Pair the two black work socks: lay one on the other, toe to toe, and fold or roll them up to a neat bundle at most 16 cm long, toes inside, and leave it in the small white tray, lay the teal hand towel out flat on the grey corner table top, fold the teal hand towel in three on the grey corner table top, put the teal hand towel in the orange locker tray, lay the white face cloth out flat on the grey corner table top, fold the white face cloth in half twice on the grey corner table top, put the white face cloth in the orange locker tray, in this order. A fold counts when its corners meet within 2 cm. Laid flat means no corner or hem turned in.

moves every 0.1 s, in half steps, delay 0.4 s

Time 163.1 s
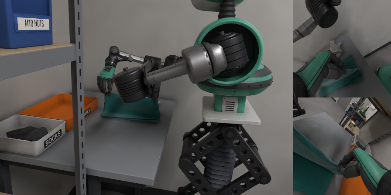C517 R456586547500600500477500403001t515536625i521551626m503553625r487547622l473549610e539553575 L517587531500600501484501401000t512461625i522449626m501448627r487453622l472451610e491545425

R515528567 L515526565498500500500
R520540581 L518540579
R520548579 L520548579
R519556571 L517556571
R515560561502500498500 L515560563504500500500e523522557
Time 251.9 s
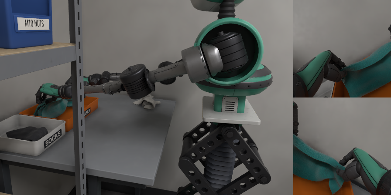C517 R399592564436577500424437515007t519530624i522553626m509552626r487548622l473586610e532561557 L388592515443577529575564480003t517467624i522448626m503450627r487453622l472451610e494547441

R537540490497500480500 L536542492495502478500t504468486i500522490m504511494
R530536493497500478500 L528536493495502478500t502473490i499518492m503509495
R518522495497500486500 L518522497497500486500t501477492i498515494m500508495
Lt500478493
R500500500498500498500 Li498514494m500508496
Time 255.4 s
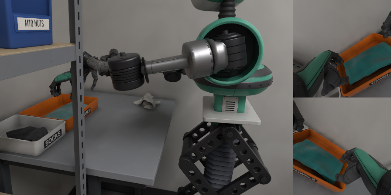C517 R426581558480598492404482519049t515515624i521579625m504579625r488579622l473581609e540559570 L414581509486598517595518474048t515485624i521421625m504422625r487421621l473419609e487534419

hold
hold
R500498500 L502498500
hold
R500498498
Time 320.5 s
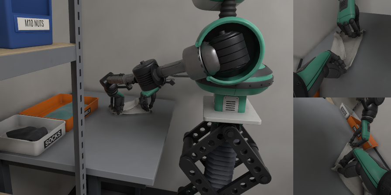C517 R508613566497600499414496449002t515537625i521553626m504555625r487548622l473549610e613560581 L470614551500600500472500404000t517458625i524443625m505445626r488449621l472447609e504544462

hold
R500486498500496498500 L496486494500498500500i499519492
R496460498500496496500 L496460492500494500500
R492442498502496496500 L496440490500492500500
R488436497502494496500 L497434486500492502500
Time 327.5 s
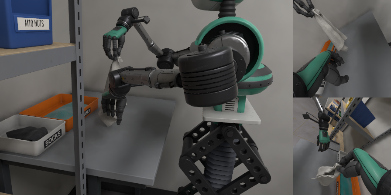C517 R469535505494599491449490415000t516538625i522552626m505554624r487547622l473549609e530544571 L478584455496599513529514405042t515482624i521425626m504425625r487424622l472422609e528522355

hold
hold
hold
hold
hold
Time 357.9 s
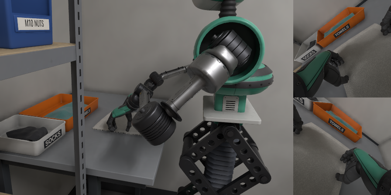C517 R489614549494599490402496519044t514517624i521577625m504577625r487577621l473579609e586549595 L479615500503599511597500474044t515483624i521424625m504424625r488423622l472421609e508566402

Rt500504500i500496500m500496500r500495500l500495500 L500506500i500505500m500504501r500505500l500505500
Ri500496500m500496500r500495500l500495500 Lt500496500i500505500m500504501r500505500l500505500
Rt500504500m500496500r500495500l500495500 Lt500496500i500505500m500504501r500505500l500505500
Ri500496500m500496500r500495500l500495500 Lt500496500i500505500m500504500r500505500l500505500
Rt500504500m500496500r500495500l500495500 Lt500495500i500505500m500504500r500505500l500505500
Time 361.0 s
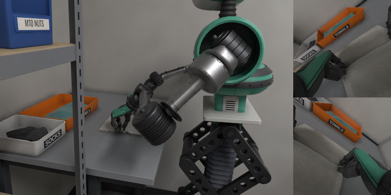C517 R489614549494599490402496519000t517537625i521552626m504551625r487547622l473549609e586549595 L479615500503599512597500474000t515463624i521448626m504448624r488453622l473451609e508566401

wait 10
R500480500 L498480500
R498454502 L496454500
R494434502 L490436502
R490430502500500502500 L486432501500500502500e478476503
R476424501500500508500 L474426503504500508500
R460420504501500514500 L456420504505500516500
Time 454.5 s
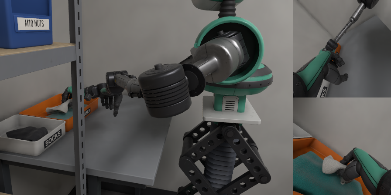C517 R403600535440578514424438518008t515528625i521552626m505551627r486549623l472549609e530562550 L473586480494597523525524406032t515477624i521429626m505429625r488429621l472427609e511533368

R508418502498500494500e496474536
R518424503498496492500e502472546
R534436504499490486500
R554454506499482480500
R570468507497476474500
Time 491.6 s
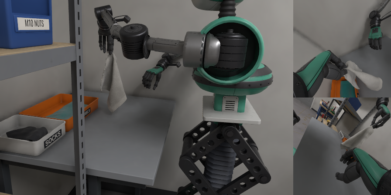C517 R514588590479595476438469428040t515519624i521574625m504574625r487575622l472577609e603508599 L458535554500599514503514401000t518463625i522448626m506450625r488453622l473451609e491515451

hold
hold
hold
hold
hold
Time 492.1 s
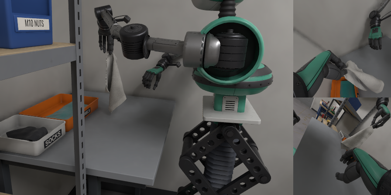C517 R514588590479595476438469428040t515519624i521574625m504574625r487575622l472577609e603508599 L458535554500599514503514401000t518463625i522448626m506450625r488453622l473451609e491515451

hold
hold
hold
hold
hold
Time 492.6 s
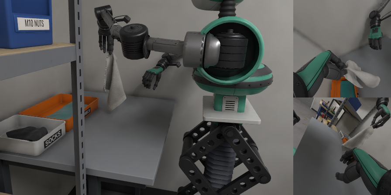C517 R514588590479595476438469428040t515519624i521574625m504574625r487575622l472577609e603508599 L458535554500599514503514401000t518463625i522448626m506450625r488453622l473451609e491515451

hold
hold
hold
hold
hold
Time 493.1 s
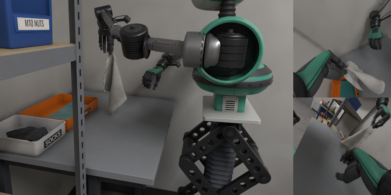C517 R514588590479595476438469428040t515519624i521574625m504574625r487575622l472577609e603508599 L458535554500599514503514401000t518463625i522448626m506450625r488453622l473451609e491515451

hold
hold
hold
hold
hold
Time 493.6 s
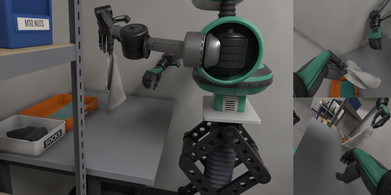C517 R514588590479595476438469428040t515519624i521574625m504574625r487575622l472577609e603508599 L458535554500599514503514401000t518463625i522448626m506450625r488453622l473451609e491515451

hold
hold
hold
hold
hold
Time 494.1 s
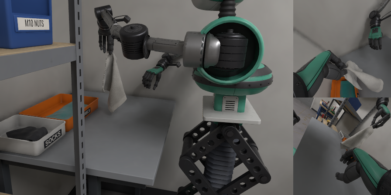C517 R514588590479595476438469428040t515519624i521574625m504574625r487575622l472577609e603508599 L458535554500599514503514401000t518463625i522448626m506450625r488453622l473451609e491515451

hold
hold
hold
hold
hold
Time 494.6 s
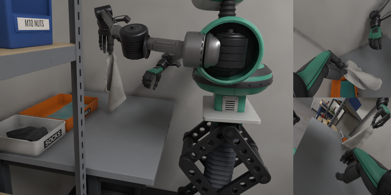C517 R514588590479595476438469428040t515519624i521574625m504574625r487575622l472577609e603508599 L458535554500599514503514401000t518463625i522448626m506450625r488453622l473451609e491515451

hold
hold
hold
hold
hold
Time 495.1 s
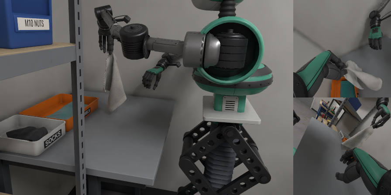C517 R514588590479595476438469428040t515519624i521574625m504574625r487575622l472577609e603508599 L458535554500599514503514401000t518463625i522448626m506450625r488453622l473451609e491515451

hold
hold
hold
hold
hold
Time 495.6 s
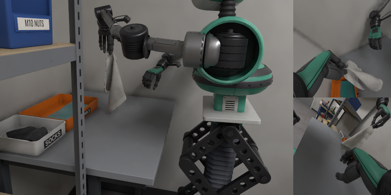C517 R514588590479595476438469428040t515519624i521574625m504574625r487575622l472577609e603508599 L458535554500599514503514401000t518463625i522448626m506450625r488453622l473451609e491515451

hold
hold
hold
hold
hold
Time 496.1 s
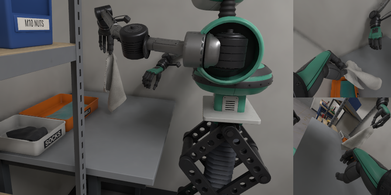C517 R514588590479595476438469428040t515519624i521574625m504574625r487575622l472577609e603508599 L458535554500599514503514401000t518463625i522448626m506450625r488453622l473451609e491515451

hold
hold
hold
hold
hold
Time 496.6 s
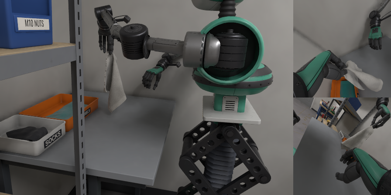C517 R514588590479595476438469428040t515519624i521574625m504574625r487575622l472577609e603508599 L458535554500599514503514401000t518463625i522448626m506450625r488453622l473451609e491515451

hold
hold
hold
hold
hold
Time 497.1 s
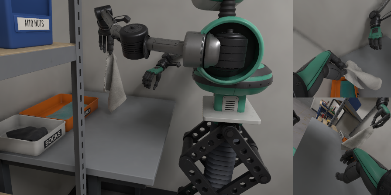C517 R514588590479595476438469428040t515519624i521574625m504574625r487575622l472577609e603508599 L458535554500599514503514401000t518463625i522448626m506450625r488453622l473451609e491515451

hold
hold
hold
hold
hold
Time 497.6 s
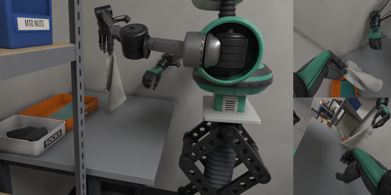C517 R514588590479595476438469428040t515519624i521574625m504574625r487575622l472577609e603508599 L458535554500599514503514401000t518463625i522448626m506450625r488453622l473451609e491515451

hold
hold
hold
hold
hold
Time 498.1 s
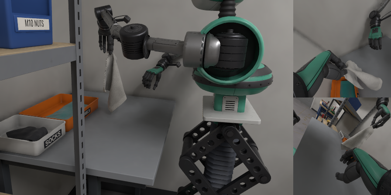C517 R514588590479595476438469428040t515519624i521574625m504574625r487575622l472577609e603508599 L458535554500599514503514401000t518463625i522448626m506450625r488453622l473451609e491515451

hold
hold
L498506500506514500500e500502502
L494514500512530499500e502496508
L492520500514538499500e507500516
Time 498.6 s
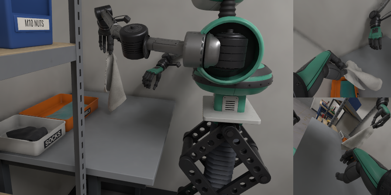C517 R514588590479595476438469428040t515519624i521574625m504574625r487575622l472577609e603508599 L458535554500599514503514401000t518463625i522448626m506450625r488453622l473451609e491515451

L494520498514534499500e507502518
L502532490510522498500e496518494
L509544478i496525488e483534467
L516552467500502500500
L522550457498502500500
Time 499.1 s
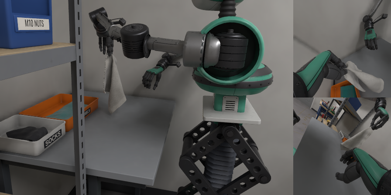C517 R514588590479595476438469428040t515519624i521574625m504574625r487575622l472577609e603508599 L457538554503598520487520403000t518463625i522448626m506450625r488453622l473451609e492514452

R500500498 L528550447496502502500
L533550437494502502500
L537548434492504502500
L537550432492504500500
L537552434492504500500e499522426
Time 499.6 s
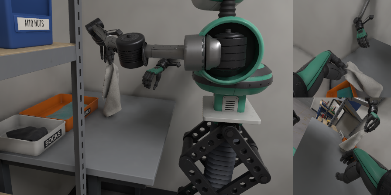C517 R514588590479595476438469428040t515519624i521574625m504574625r487575622l472577609e603508599 L460550547506597523477523405000t518463625i522447626m506451625r488453622l473451609e488525440

L535552434494502500500
L535554434494500502500
L537556432494498500500
L537558432494498500500
L537556432494498500500
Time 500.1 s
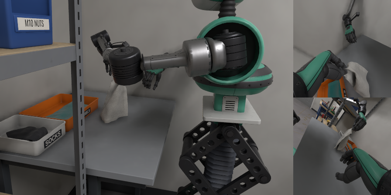C517 R514588590479595476438469428040t515519624i521574625m504574625r487575622l472577609e603508599 L469563530504598517475517405000t518463625i522447626m506451625r488453622l473451609e487532420

L537558432494498502500
L535558434e525510433
L535556434496498500500
L537556432496498500500
L537556430496500500500
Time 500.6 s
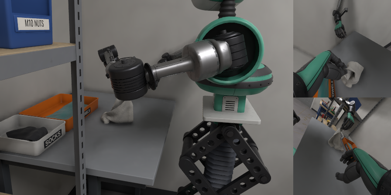C517 R514588590479595476438469428040t515519624i521574625m504574625r487575622l472577609e603508599 L478577512503599513477513404000t518463625i522448626m506451625r488453622l473451609e491538401

L537556430
L537554430
L539554430
L537550432498500500500
L535544436496498500500
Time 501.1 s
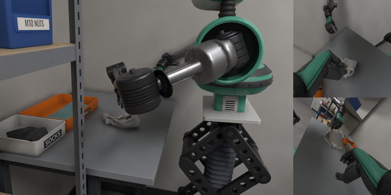C517 R514588590479595476438469428040t515519624i521574625m504574625r487575622l472577609e603508599 L488592495502599510478510403000t518463625i522448626m506451625r488453622l473451609e500540384

L533538439494496500500
L531532445494496502500
L520518465
L509506486498498500500
hold
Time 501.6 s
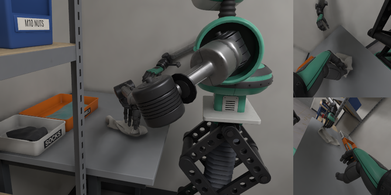C517 R514588590479595476438469428040t515519624i521574625m504574625r487575622l472577609e603508599 L496603479502600509478510403000t518463625i522448626m506451625r488453622l473451609e509540373

hold
R485498469506486496500
R471498439510474494500
R464498420512466493500
R464498420512466493500
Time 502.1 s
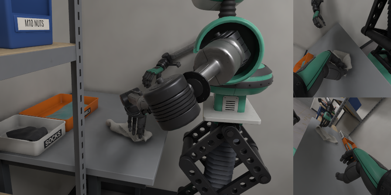C517 R514588590479595476438469428040t515519624i521574625m504574625r487575622l472577609e603508599 L500608472502600507481507402000t518463625i522448626m506451625r488453622l473451609e514539367

R464500420514466493500
R464500420514466495500
R462504416512466495500
R460508410512466497500
R458516404512464497500
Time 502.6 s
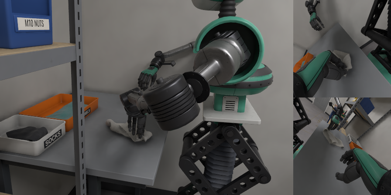C517 R508588576489597481453478415040t515519624i521574625m504574625r487575622l472577609e597515601 L500608472502600507481507402000t518463625i522448626m506451625r488453622l473451609e514539367

R459518400510464498500
R459520398510464498500
R462518406510466500500
R475510439508478500500
hold
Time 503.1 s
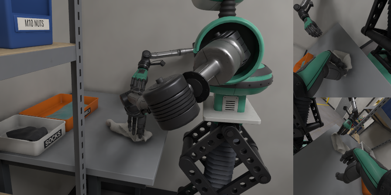C517 R497590552498600491484491402040t515519624i521574625m504574625r487575622l472577609e575536599 L500608472502600507481507402000t518463625i522448626m506451625r488453622l473451609e514539367

R500500498
hold
R504502494498498502500
R516512465500488508500
R527522429499476514500
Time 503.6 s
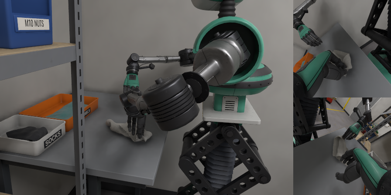C517 R491594537500600497504497400040t515519624i521574625m504574625r487575622l472577609e562543594 L500608472502600507481507402000t518463625i522448626m506451625r488453622l473451609e514539367

R536526410501470518500
R538526408499468520500
R534532417499468520500
R527538433497470520500
R516542453495472518500
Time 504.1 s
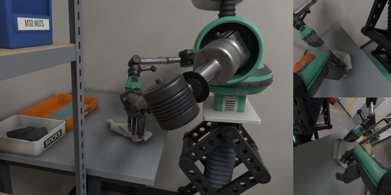C517 R494597528494600496515497401040t515519624i521574625m504574625r487575622l472577609e562547592 L500608472502600507481507402000t518463625i522448626m506451625r488453622l473451609e514539367

R509540468493476516500
R505528486496486510500
hold
hold
hold
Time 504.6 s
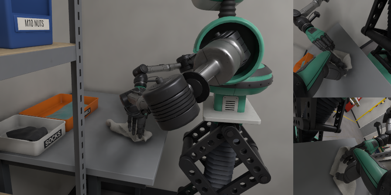C517 R500605511480598492538500408040t515519624i521574625m504574625r487575622l472577609e560552589 L500608472502600507481507402000t518463625i522448626m506451625r488453622l473451609e514539367

R500512496504500492500
R500522494507500486500
R492520492
R488512491502500496500
R488512493
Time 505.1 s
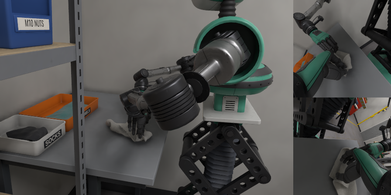C517 R501608509476596489544500410040t515519624i521574625m504574625r487575622l472577609e561554588 L500608472502600507481507402000t518463625i522448626m506451625r488453622l473451609e514539367

R494516496
R498512500
R500506500
hold
hold
